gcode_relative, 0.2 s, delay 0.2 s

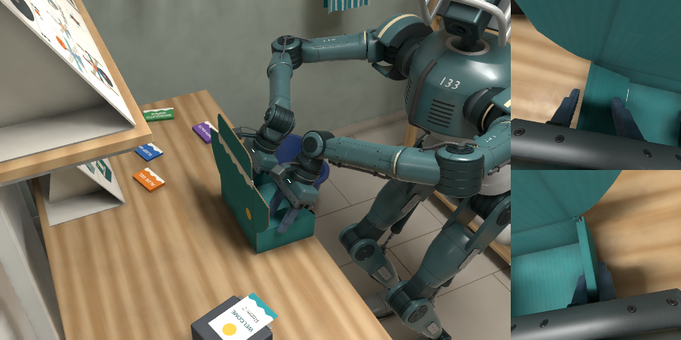R 581 -124 881, 52 -1 -86, -1 -100 1, 9. L 581 81 935, 49 2 -87, -1 -100 -3, 51. Base. Camera 996 893 1840, -31 -70 -64, -91 42 -2

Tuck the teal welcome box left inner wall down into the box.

T1 G91 G1 X0.0 Y0.0 Z0.0 A0.0 B0.0 C0.0 S6.8
T2 G91 G1 X2.3 Y7.2 Z-13.4 A0.0 B-1.4 C-0.1 S8.2
